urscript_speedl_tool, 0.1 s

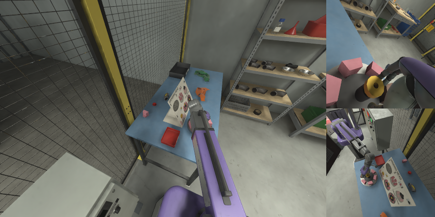R 314 702 549, 0 100 0, 99 0 11, 47, tips 15 17 122, 23 82 123, 6 78 123, -9 31 78, -19 32 70. Base. Camera 837, 0 72 70, 100 0 0

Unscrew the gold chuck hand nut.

speedl(in_tool([0.014, 0.041, 0.009, 0.00, 0.00, 0.00]), a=5)
rq_move(132)
set_thumb([0.000, 0.000, 0.000])
set_index([0.008, -0.020, 0.000])
set_middle([0.000, 0.000, 0.000])
set_ring([0.000, 0.000, 0.000])
set_little([0.000, 0.000, 0.000])
set_base([0.000, 0.000, 0.00])
